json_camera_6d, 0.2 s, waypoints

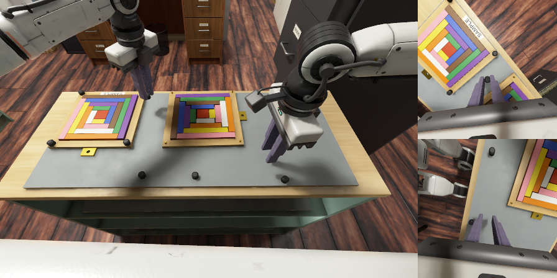R 153 34 451, 0 57 82, -12 -82 57, 26. L -198 -146 566, -8 55 83, 53 -69 50, 17. Base. Head 2 55. Camera 461, 0 -58 -82
{"right": {"position": [0.153, 0.034, 0.451], "rotation": [-0.993, 0.098, -0.071, -0.121, -0.816, 0.565], "gripper": 0.026}, "left": {"position": [-0.198, -0.146, 0.566], "rotation": [-0.847, -0.477, 0.235, 0.526, -0.687, 0.502], "gripper": 0.017}, "base": [0.000, 0.000, 0.000], "head": [0.029, 0.958]}

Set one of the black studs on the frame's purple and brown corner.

{"right": {"position": [0.179, 0.057, 0.439], "rotation": [-0.991, 0.111, -0.080, -0.137, -0.809, 0.572], "gripper": 0.026}, "left": {"position": [-0.163, -0.173, 0.592], "rotation": [-0.843, -0.485, 0.231, 0.532, -0.691, 0.489], "gripper": 0.000}, "base": [0.000, 0.000, 0.000], "head": [0.038, 0.956]}
